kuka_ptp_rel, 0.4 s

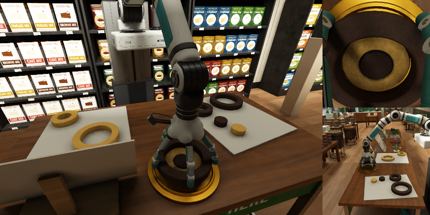R joints 1 67 70 0 43 -92, 707 -15 62, 0 0 -100, -1 100 0, 158, tips 0 -94 144, 88 -29 145, 55 75 144, -55 75 144, -90 -30 144. Torso joints 873. Base. Camera 1014 -205 431, -82 32 -48, 37 93 -1

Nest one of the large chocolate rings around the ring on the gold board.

PTP_REL {A1 0.02, A2 2.67, A3 -1.72, A4 0.00, A5 -0.95, A6 -0.02}
GRIP(155.9)
